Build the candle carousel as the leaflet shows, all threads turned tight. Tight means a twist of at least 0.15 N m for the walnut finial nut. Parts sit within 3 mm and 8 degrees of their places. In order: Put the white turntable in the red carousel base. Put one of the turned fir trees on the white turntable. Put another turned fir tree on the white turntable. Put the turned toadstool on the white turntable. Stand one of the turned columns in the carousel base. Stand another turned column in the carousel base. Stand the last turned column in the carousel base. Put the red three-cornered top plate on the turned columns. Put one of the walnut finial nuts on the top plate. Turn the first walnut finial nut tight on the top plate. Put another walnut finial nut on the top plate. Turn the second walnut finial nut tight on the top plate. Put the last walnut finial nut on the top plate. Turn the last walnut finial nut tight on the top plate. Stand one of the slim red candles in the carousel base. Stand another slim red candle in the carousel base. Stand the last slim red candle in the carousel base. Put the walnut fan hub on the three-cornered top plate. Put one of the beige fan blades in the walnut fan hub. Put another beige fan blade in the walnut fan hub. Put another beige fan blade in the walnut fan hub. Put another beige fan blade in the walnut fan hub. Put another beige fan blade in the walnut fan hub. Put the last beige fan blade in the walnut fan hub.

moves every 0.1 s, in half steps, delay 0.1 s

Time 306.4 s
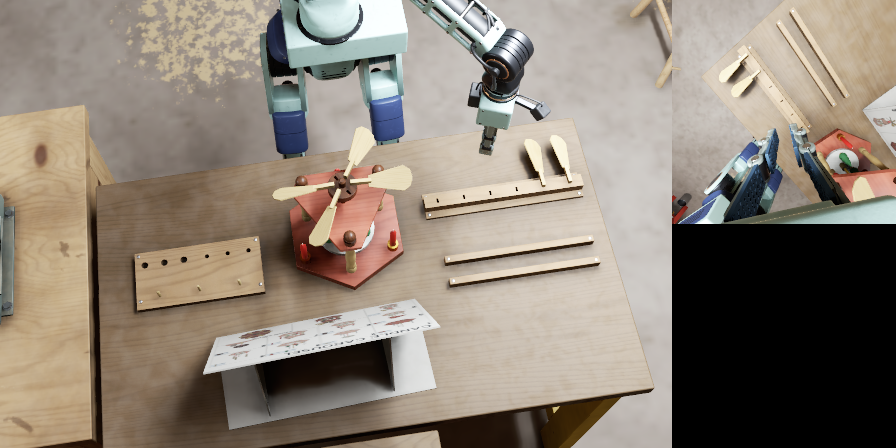C564 R564877474500600501465501406022e497783521

R616532519499562497500e575542471
R603548518500566500500
R582568516500568500500
R555590508498568499500
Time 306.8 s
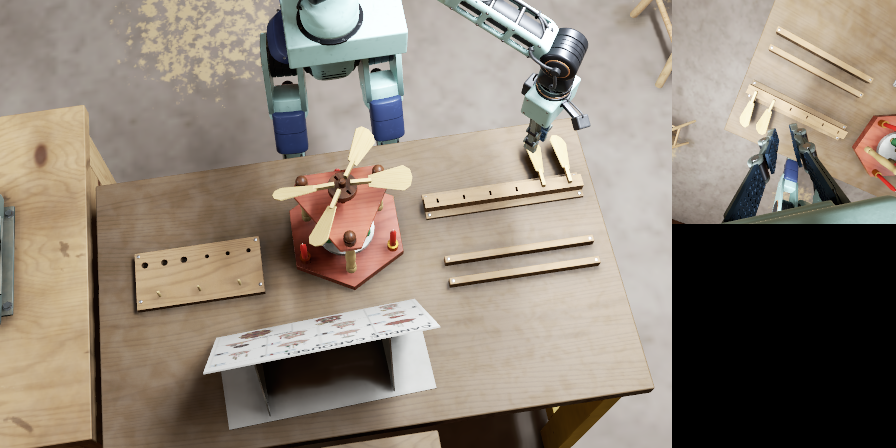C564 R588886478499600501426500433022e515793516

R528604501496564498500
R509602499499556497500
R498588499499544497500
R496568498498534499500
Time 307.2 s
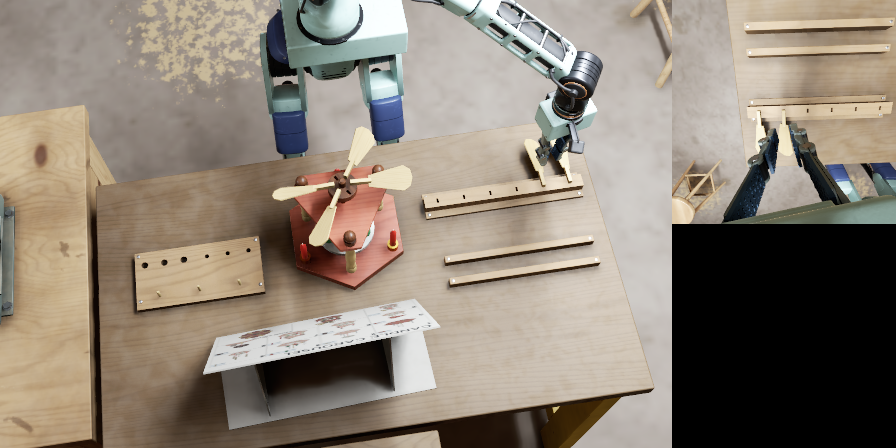C564 R594907479499600501404500472022e523800514

R498548499498522499500
R498526499499510497500
R498510499501504498500
hold
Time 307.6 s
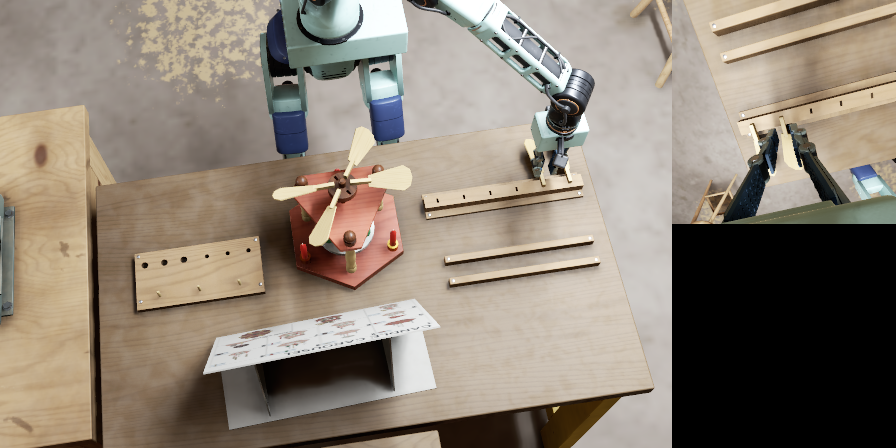C564 R593917479500600500401500485022e525802513

hold
hold
hold
R500518500
R500536500
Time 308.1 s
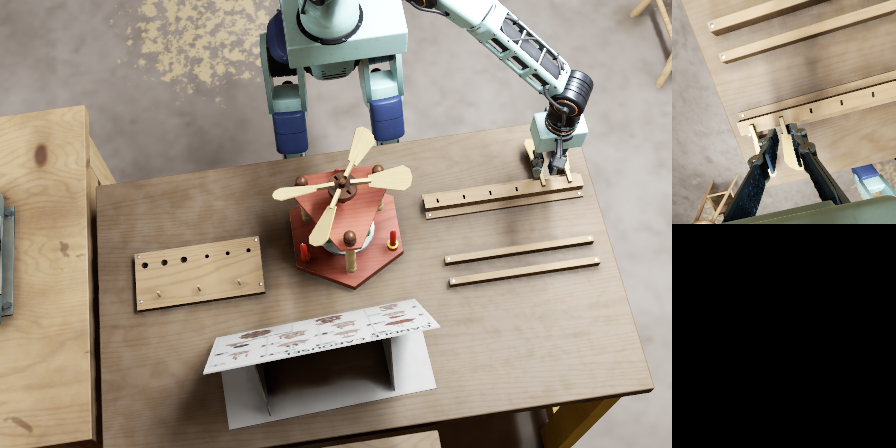C564 R593917479500600500401500486022e525802513

R500540500
R502528501
R500516500
hold
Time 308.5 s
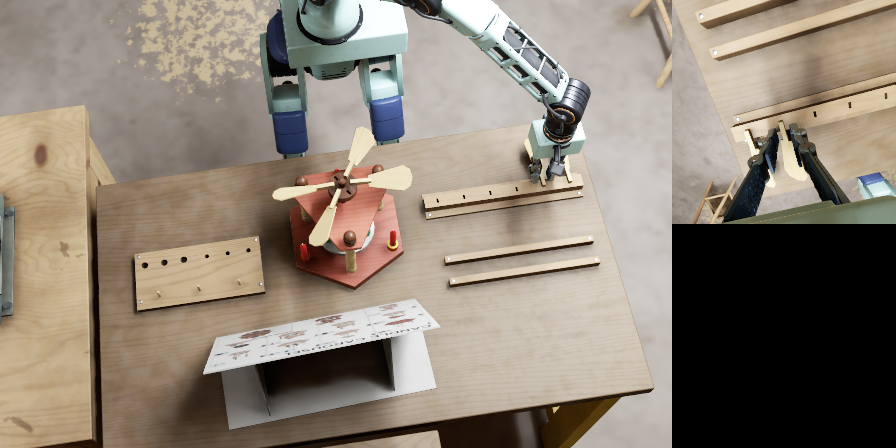C564 R593924479500600500401500486022e527805512

hold
R500500500500500500478
R500500500
hold
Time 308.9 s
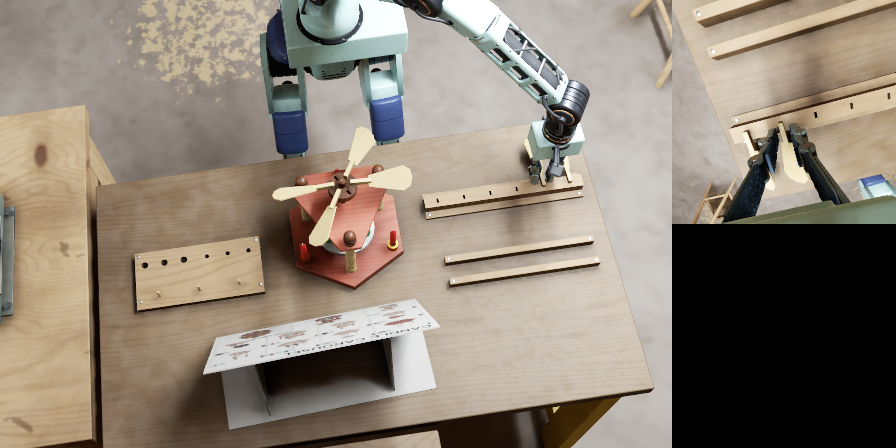C564 R593925479500600500401500486016e527806512

hold
hold
hold
hold
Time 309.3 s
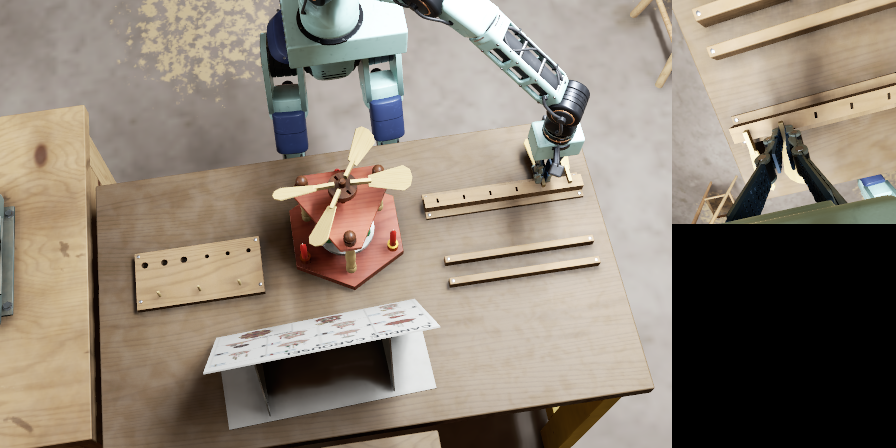C564 R593924479500600500401500486007e527805512

hold
R500478500
R497454501500498500500
R482428501500494500500
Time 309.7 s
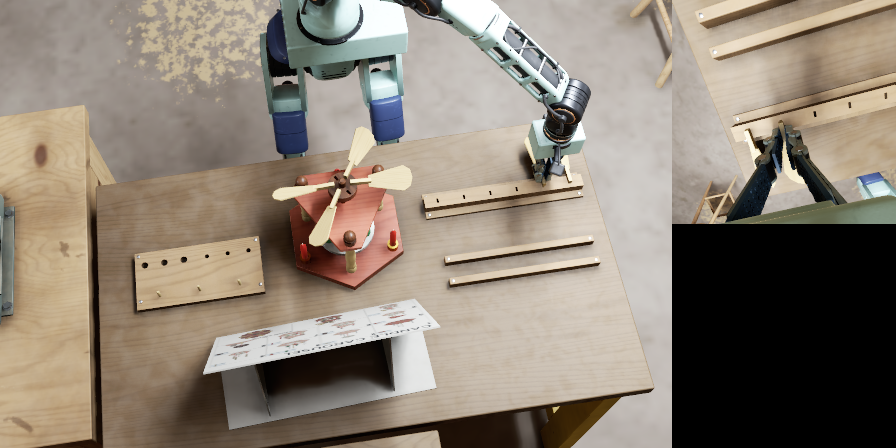C564 R593920479500600501401500485007e526803513

R462420503499488502500e452450516
R434420502499488502500
R410430503502488501500
R395440505504488502500
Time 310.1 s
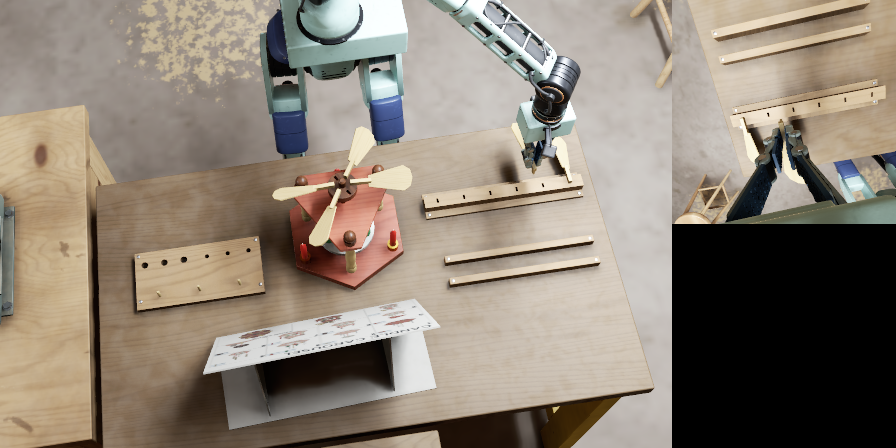C564 R580903479501600500403501477007e512790518

R388446507503488503500
R387450506503488503500
R387450504504488502500
R389452500504490502500
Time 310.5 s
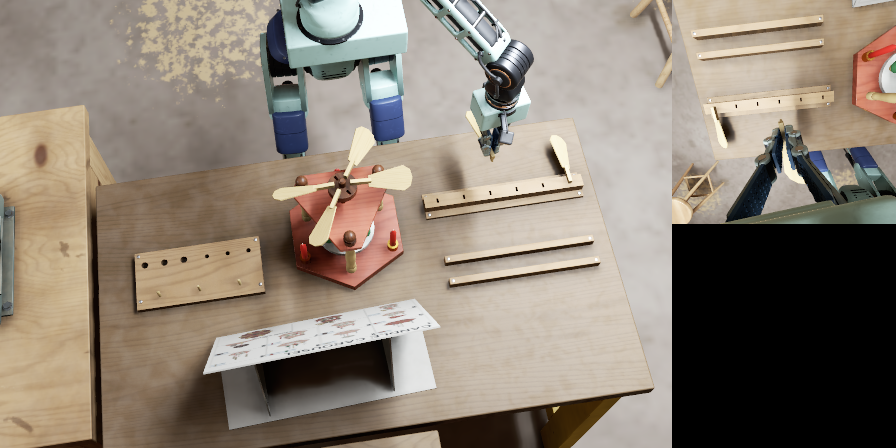C564 R559893480500600500405500469007e499781526

R389450496503490503500
R389450490501488503500
R392450484502488501500
R393450476504488502500
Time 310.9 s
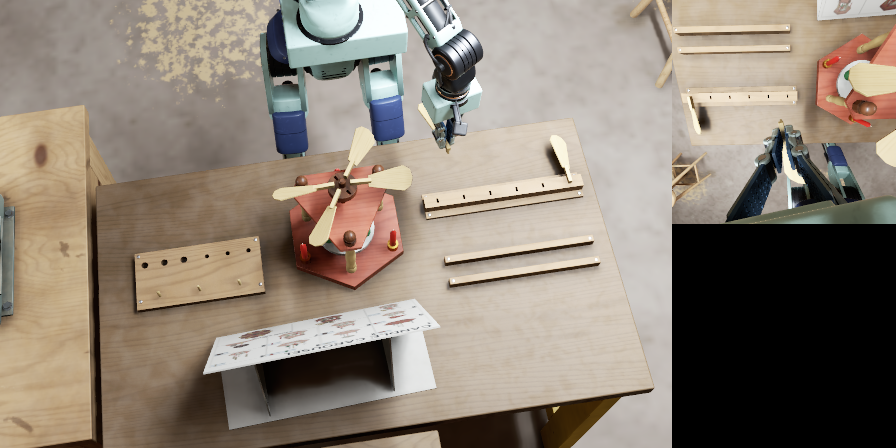C564 R535882478500600501408500461007e487773539

R395450471503488503500
R396452464501488503500
R397450461502488501500
R398450459502488501500
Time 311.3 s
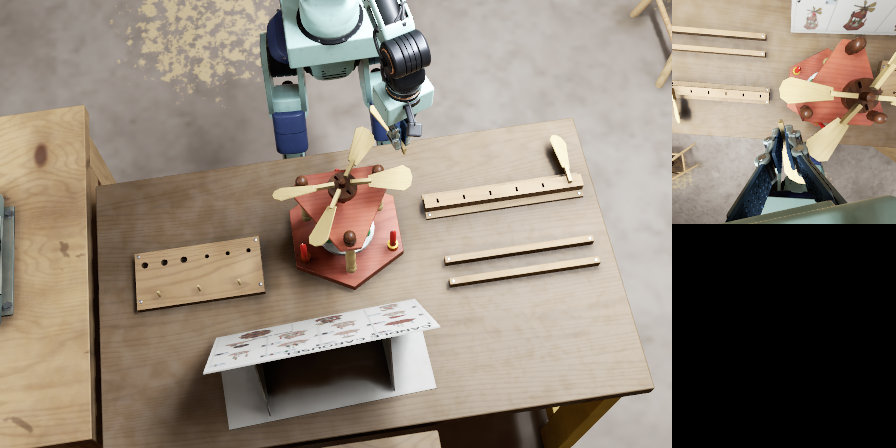C564 R512870471500600502412501453007e482771547

R397452456501490503500
R396460458501488503500
R405474462502488501500
R426506469502488501500
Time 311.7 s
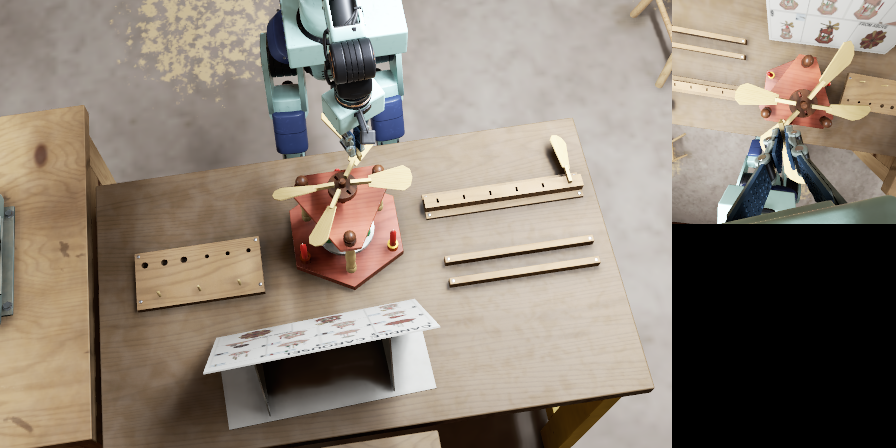C564 R487860461500600503417502444007e477771545

R452536480499490502500
R478544491499492502500
R493534497
R498518499
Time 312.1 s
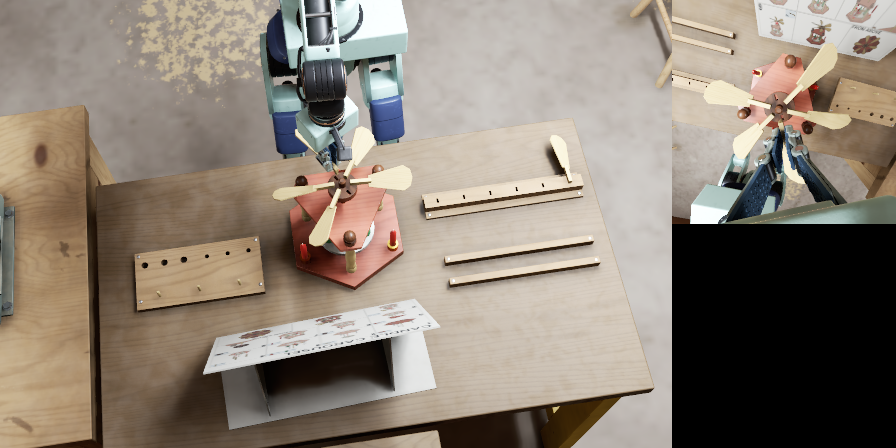C564 R481868458499600504420501439007e475773540

R500506500500498500500
R502500501
hold
hold
hold
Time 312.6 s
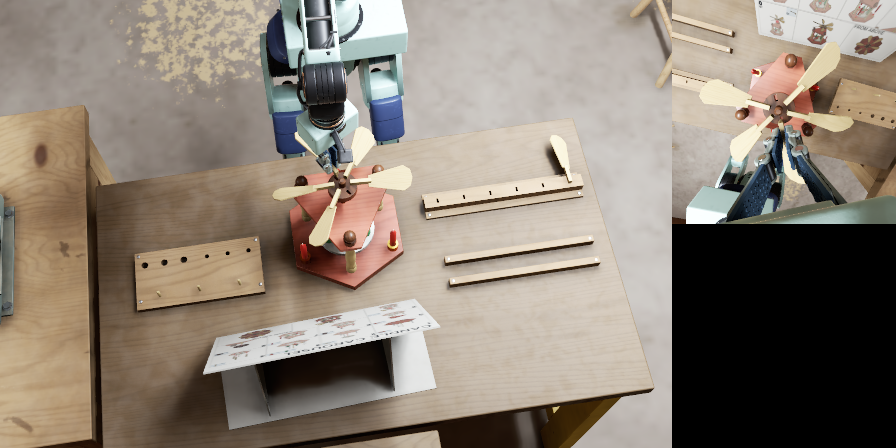C564 R481869458499600504421501439007e475773540

hold
R500504500498500499500
R499506497497500497500
R499508497
R500510500
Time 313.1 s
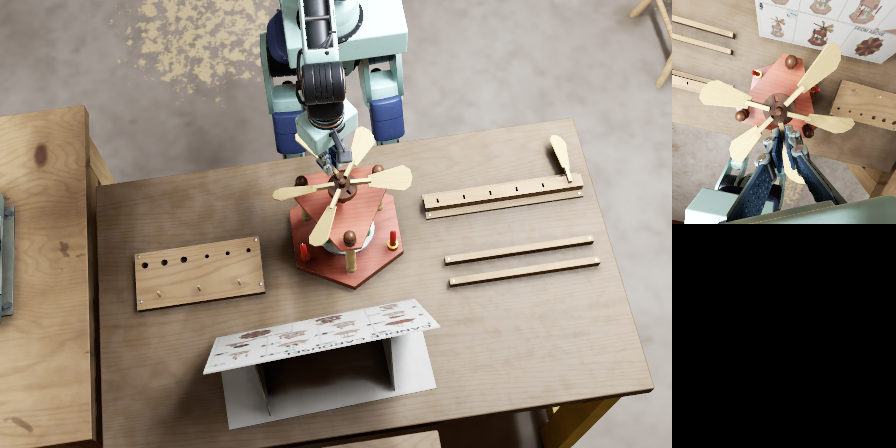C564 R481870458500600502421502439007e475773540

R500510500
R500508500
R500510500
R500510500
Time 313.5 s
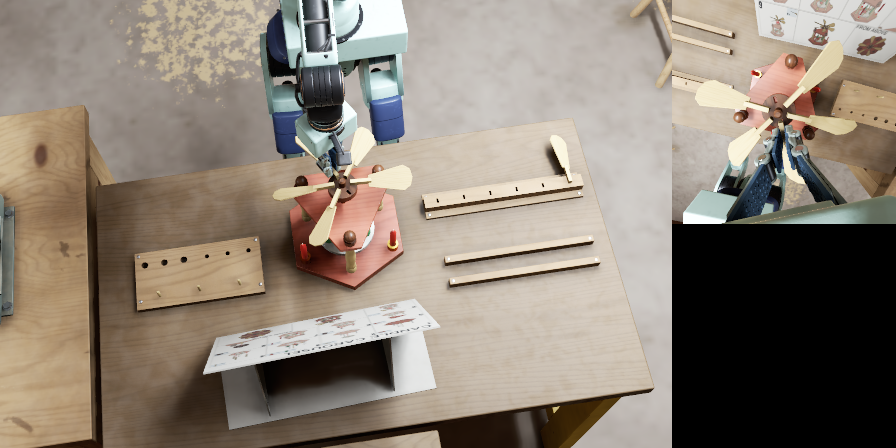C564 R481872458500600502421502439007e475773540

R500508500502498501500
R498508499
hold
hold
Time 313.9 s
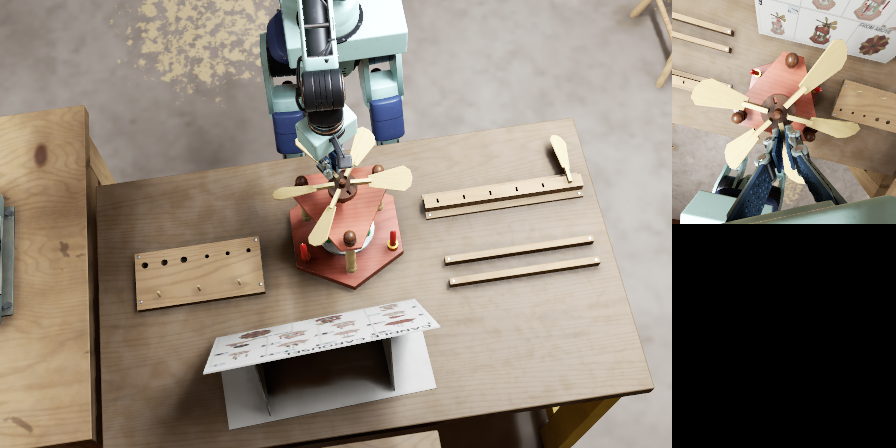C564 R481874458500600503422502438007e475773538

hold
R500500500500500500512
hold
hold
hold
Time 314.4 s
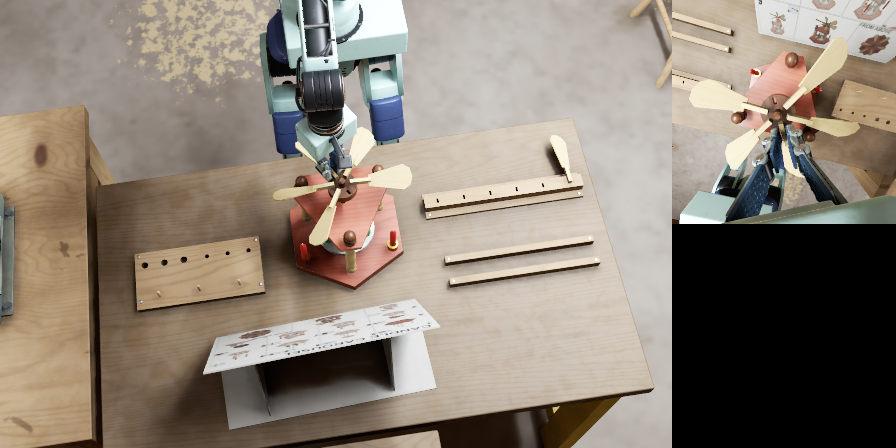C564 R481874458500600503422502438019e475773539

R502488501
R502464501498502499500
R520452509496506500500
R555458524496512500500
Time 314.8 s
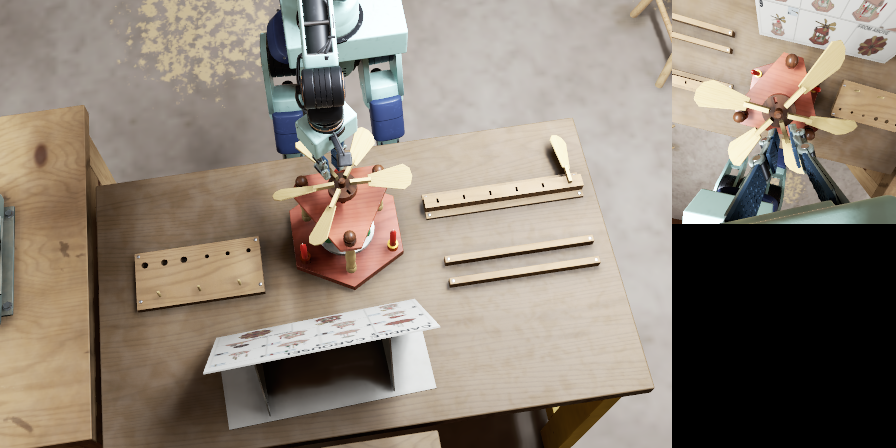C564 R481869458500600502421501439019e476772542

R587484535496514500503
R603516539496514500500
R606536541496512498500
R606544541496512498500
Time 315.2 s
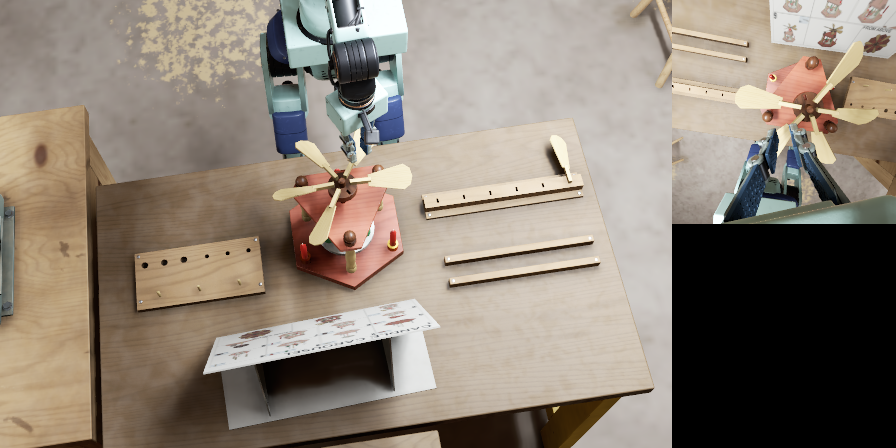C564 R497867465500600499416499446022e480770548

R608546542496512498500
R609546540494512498500
R608546537494512498500
R610544534494512498500
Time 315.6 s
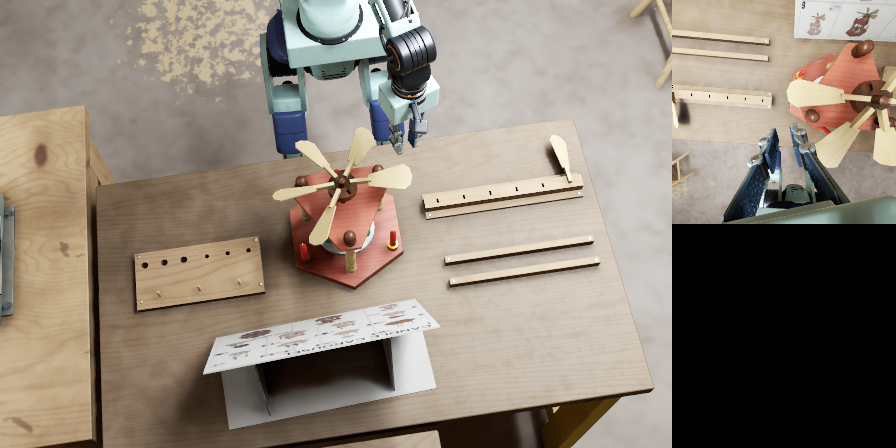C564 R524878475500600495411498455022e485771547

R611544526495512496500e521512455
R614544523495512496500
R616544514495512496500
R615544510495512496500
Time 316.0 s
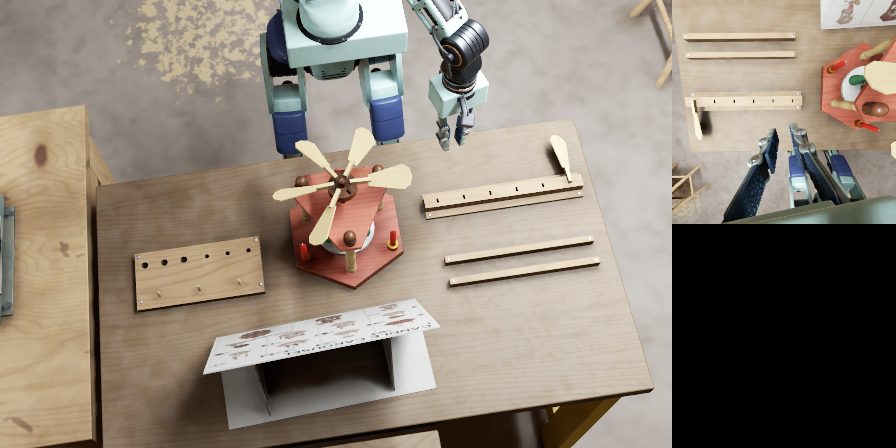C564 R545886480501600492407497463022e489773540

R616544504495512496500
R616544499495512496500
R617544496495512496500
R615544495495512496500
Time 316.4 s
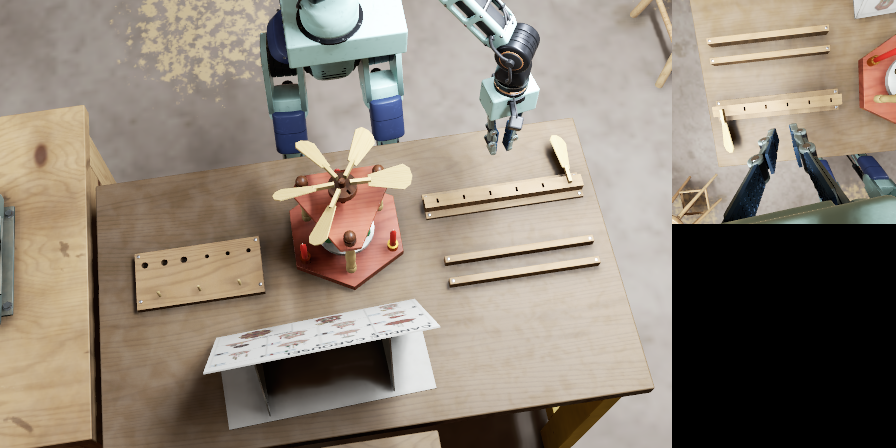C564 R574897482501599488404498472022e508784525

R615546495495510496500
R613546496495510496500
R597546496495510496500
R576544495495508496500
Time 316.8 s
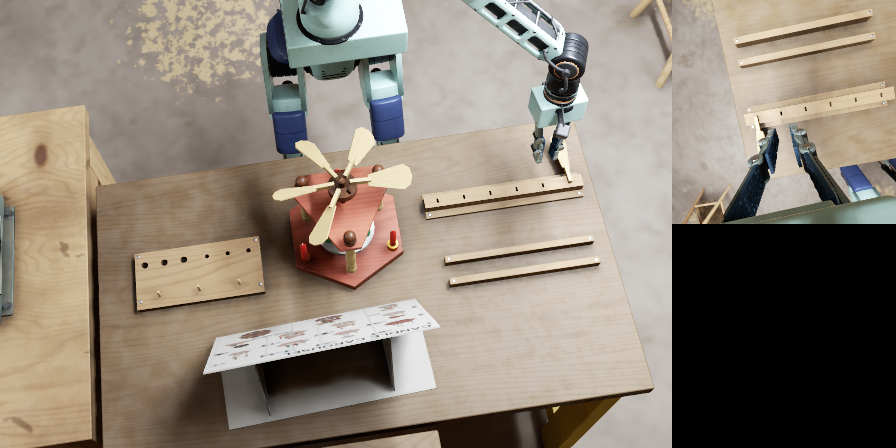C564 R598908482501599486402499480022e527797520

R551542493495508496500
R527536494495506496500
R509524495496504498500
R499510497
